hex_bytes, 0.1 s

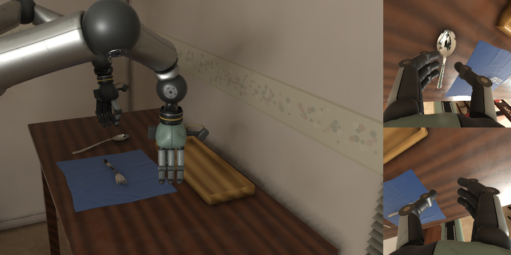R -39 519 980, 0 100 0, 10 0 -100, 41, tips 0 -30 145, 23 29 146, 0 29 146, -23 29 146. L -278 566 1464, 16 97 -17, 68 -23 -70, 29, tips 0 24 145, 23 -23 146, 0 -23 147, -23 -23 146. Base. Camera 649, 1 37 93, 100 -4 0

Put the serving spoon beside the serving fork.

800800800800800800AB580080080080080080080080080080080080082D7A68367F67F383FC42800800800800800800800800800800800800800800800
